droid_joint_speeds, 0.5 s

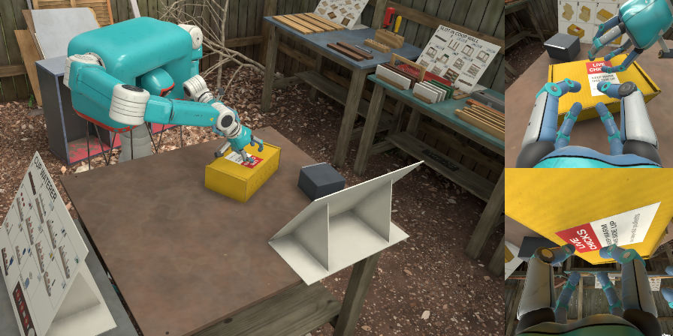R joints 93 43 -92 94 96 -32 -45, 532 -9 890, 25 60 -76, -44 77 46, 49, tips 0 -35 125, 29 0 123, 0 28 123, -28 0 123. L joints 13 -5 -44 133 -32 -86 158, 415 43 909, 89 -17 -43, 17 -76 63, 36, tips 0 25 123, 24 0 123, 0 -24 123, -24 0 123. Torso joints 373. Base. Camera 1150 -1199 1706, -38 74 -55, 86 51 9

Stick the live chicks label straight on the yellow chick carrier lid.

[-0.02, 0.02, -0.11, 0.17, -0.28, 0.12, 0.29, 0.66, 0.000, 0.010, -0.002, 0.000, 0.000, 0.000, 0.000, 0.000, 0.000, 0.000, 0.000, 0.000, -0.08, -0.01, 0.05, 0.07, 0.01, 0.05, -0.09, 0.69, 0.000, 0.000, 0.000, 0.000, 0.000, 0.000, 0.000, 0.000, 0.000, 0.000, 0.000, 0.000, 0.001, 0.000, 0.000, 0.000]
